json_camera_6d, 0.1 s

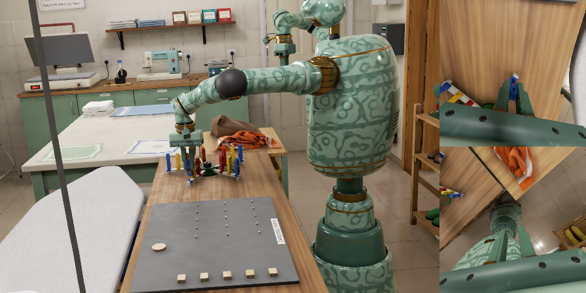R 267 -304 2046, 7 96 27, 44 -27 86, 21. L -108 65 1732, 7 96 25, -99 4 15, 12. Base. Camera 598, -7 -96 -27
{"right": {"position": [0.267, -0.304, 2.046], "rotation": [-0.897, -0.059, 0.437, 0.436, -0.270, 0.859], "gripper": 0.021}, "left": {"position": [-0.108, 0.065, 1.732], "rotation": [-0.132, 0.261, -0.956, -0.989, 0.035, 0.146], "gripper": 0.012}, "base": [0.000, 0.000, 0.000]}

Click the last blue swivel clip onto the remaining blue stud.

{"right": {"position": [0.268, -0.304, 2.046], "rotation": [-0.897, -0.059, 0.437, 0.436, -0.269, 0.859], "gripper": 0.021}, "left": {"position": [-0.110, 0.067, 1.742], "rotation": [-0.132, 0.263, -0.956, -0.989, 0.030, 0.145], "gripper": 0.000}, "base": [0.000, 0.000, 0.000]}
